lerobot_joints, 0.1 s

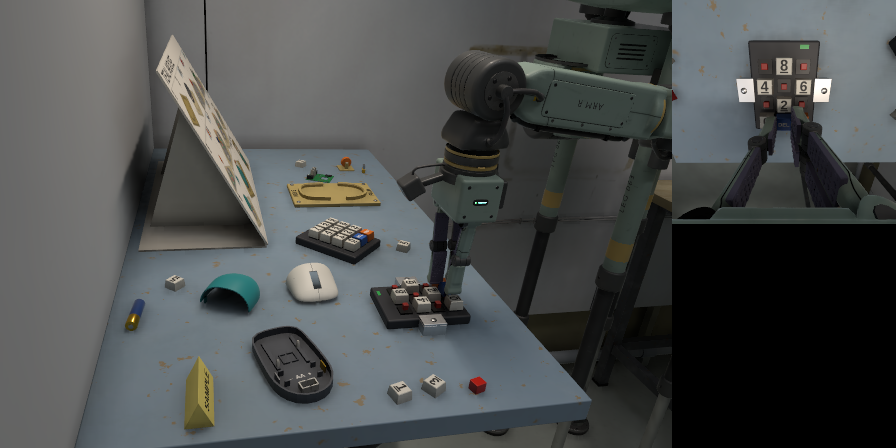R joints -93 101 84 81 80 97 6, 587 453 50, 0 0 -100, 8 -100 0, 16. Torso joints 573. Base. Camera 843 1054 396, -15 -90 -41, -99 13 7
{"j1.pos": -92.9, "j2.pos": 101.0, "j3.pos": 84.2, "j4.pos": 81.2, "j5.pos": 79.7, "j6.pos": 97.4, "j7.pos": 6.2, "grip.pos": 14, "t1.pos": 573.4, "forward.pos": 0.0, "left.pos": 0.0, "turn_left.pos": 0.0}

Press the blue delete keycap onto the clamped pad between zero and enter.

{"j1.pos": -93.1, "j2.pos": 100.8, "j3.pos": 84.3, "j4.pos": 81.6, "j5.pos": 80.0, "j6.pos": 97.0, "j7.pos": 6.0, "grip.pos": 26, "t1.pos": 573.4, "forward.pos": 0.0, "left.pos": 0.0, "turn_left.pos": 0.0}
